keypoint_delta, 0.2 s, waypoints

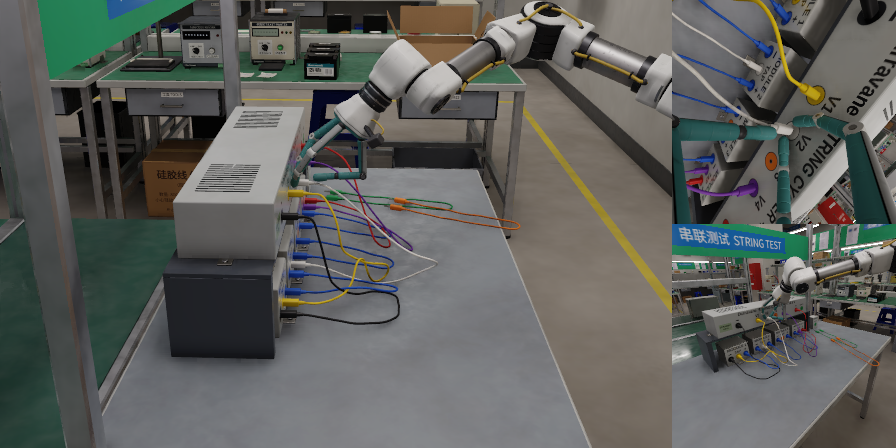R -68 488 1334, -64 76 1, -76 -64 1, 24, tips 0 -16 168, 17 10 199, -16 9 200. Base. Camera 1460, 0 40 92, 100 0 0

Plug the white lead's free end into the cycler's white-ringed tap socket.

R512498498518510501508509503t500500500i500500500m497506498 B500500500
